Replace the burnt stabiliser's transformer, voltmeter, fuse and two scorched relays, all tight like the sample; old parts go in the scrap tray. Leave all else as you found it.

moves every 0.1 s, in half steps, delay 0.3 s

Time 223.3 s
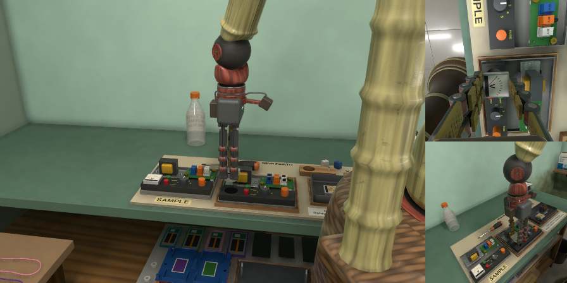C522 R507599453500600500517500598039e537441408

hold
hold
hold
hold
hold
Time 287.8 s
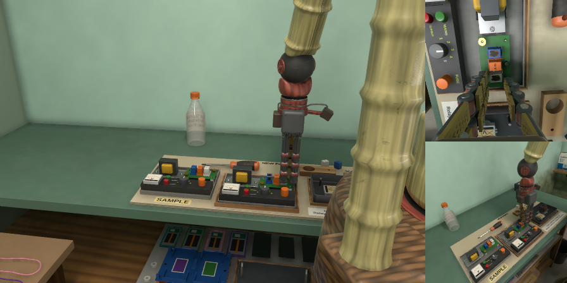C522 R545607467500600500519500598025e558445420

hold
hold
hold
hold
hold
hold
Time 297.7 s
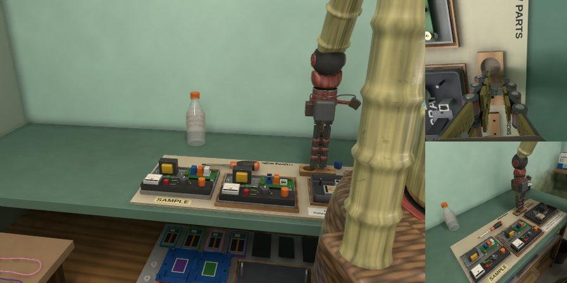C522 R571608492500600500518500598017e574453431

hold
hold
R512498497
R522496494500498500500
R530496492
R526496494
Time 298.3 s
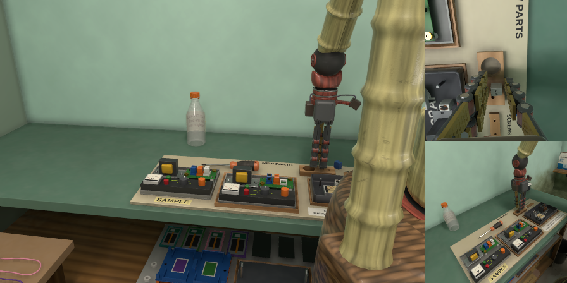C522 R571608491500600500518500598026e574453431

R517496494
hold
hold
R499498498500500500474
hold
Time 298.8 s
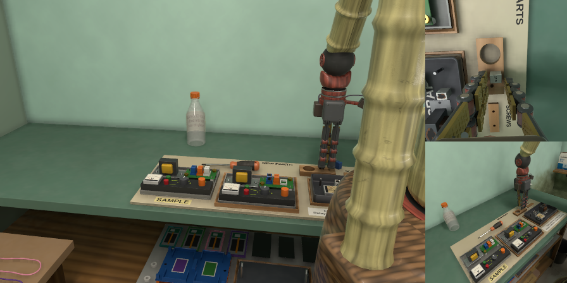C522 R576608491500600500517500599026e577452431

hold
hold
hold
hold
hold
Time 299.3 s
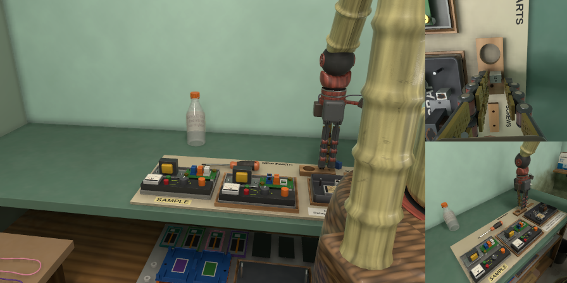C522 R576608491500600500517500599022e577452431

hold
hold
hold
hold
hold
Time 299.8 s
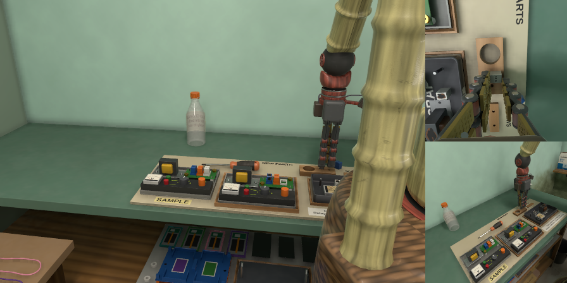C522 R576608491500600500517500599017e577452431

R499480498
R496464495
R475454481
R451460459
R429472445
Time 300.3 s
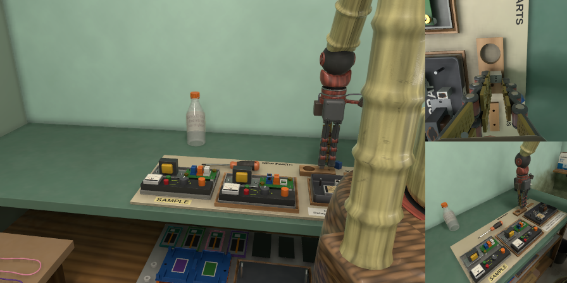C522 R576605491500600501517499599016e577450429

R420482441
R417490438
R420490441
R424498439
R431506444
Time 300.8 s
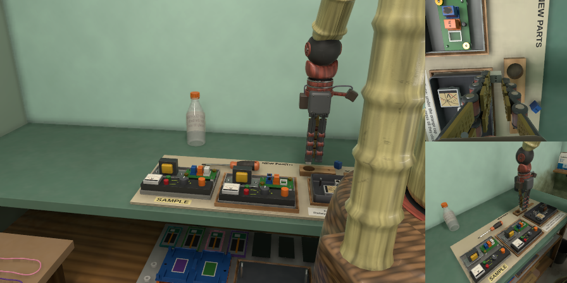C522 R562599480501600501517499599016e570443422

R452520461
R477526480
R495522494
R502508499
hold
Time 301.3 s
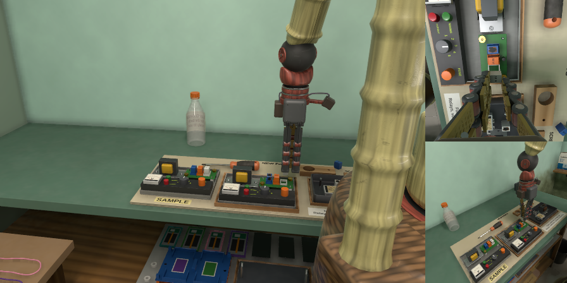C522 R545602467501600500517500599016e558442417

R503496496
hold
hold
hold
hold
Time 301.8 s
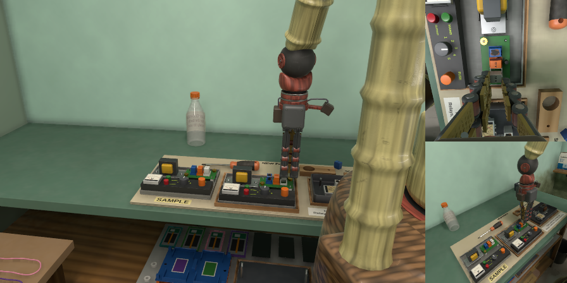C522 R545604467500600500517500599016e558443418

hold
hold
hold
R504496498
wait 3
R504502498500502500500
R504506498500504500500
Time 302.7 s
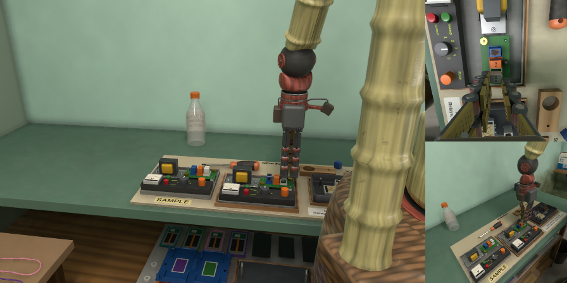C522 R545604467500600500517500599016e558443418

R504510498
R504508498
R503510496
R503512496
R503518496
R505524496
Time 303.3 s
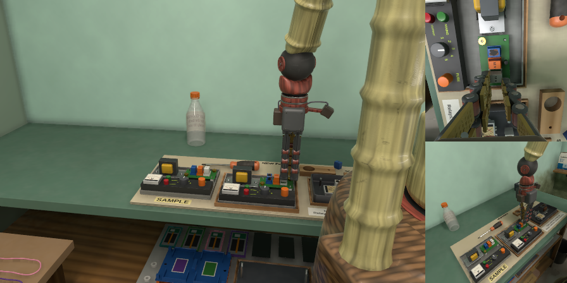C522 R545606467500600500519500598016e558444419

R505526496499502498500
R505532496
R505534496
R505534496498500496500
hold
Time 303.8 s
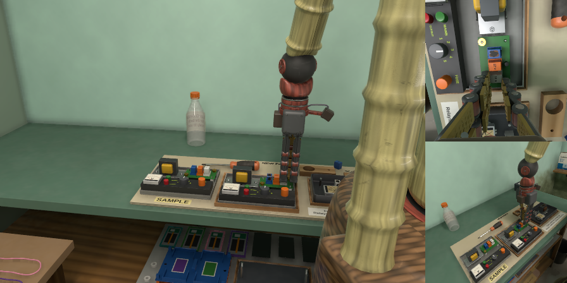C522 R545607467499600501519499598016e558446421

hold
R505522496
R505512496500500500500
R505502496
R505494496
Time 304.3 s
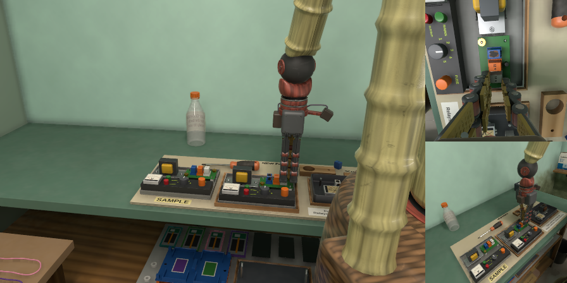C522 R545607467500600500519500598016e558446421

R503492496
hold
hold
R504494498500500500510
hold
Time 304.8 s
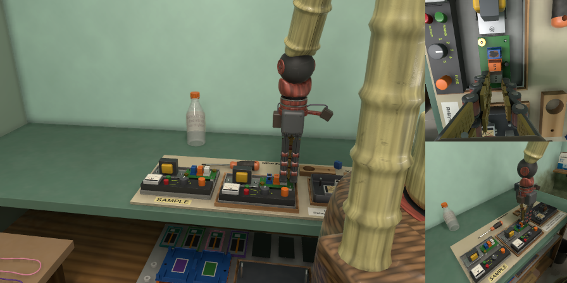C522 R545607467500600500519500598016e558445420

hold
hold
R503498496
hold
hold
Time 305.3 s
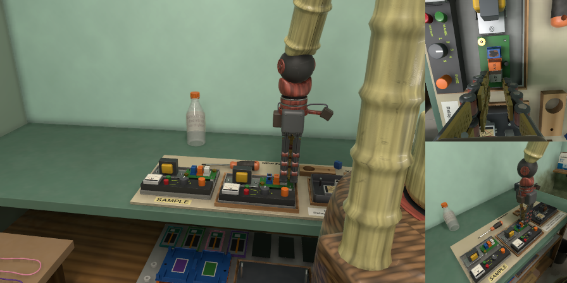C522 R545607467500600500519500598024e558445420

hold
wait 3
R500480500
R494462501
R478448504
R464452504
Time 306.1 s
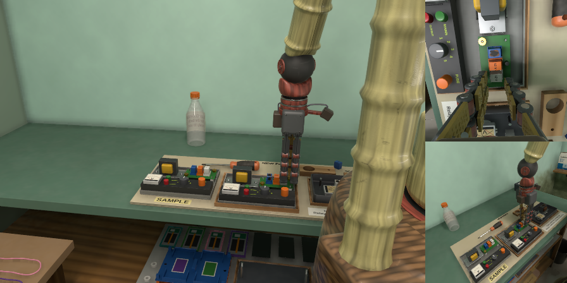C522 R545607467500600500519500598026e558444419

R463464507
R473482504
R473490504
R468492507501498502500
R468496507
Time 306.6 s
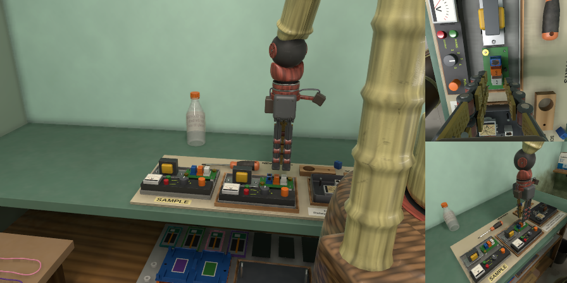C522 R538597468500600500519500598026e555439415

R474504501
R487506500
R496504500
hold
R501498497
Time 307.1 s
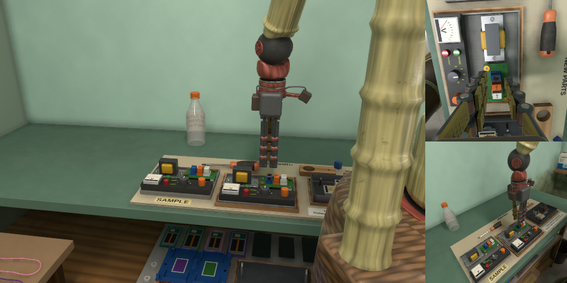C522 R531597469500600500518500598026e552440415

hold
R501496497
hold
R504506498
R504524498
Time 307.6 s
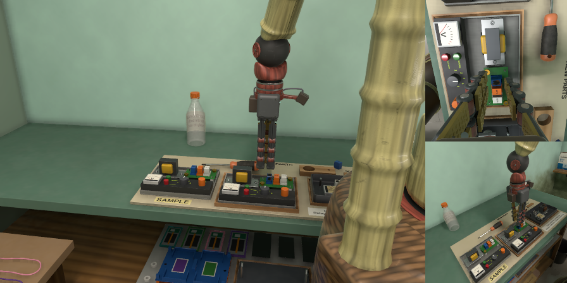C522 R530598469500600500518500598026e551441415

R504540498
R502542499
R500530500500498500500
R501512497
hold
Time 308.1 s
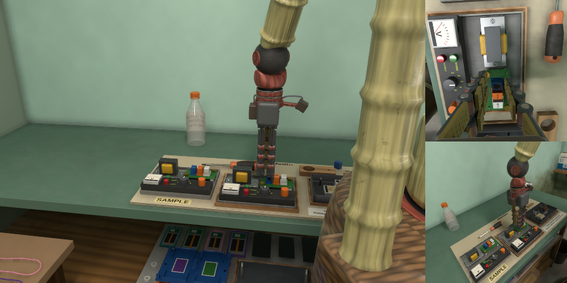C522 R530605469500600500518500598026e550446419

R503496496
R504496498500500500474
hold
hold
R502498499
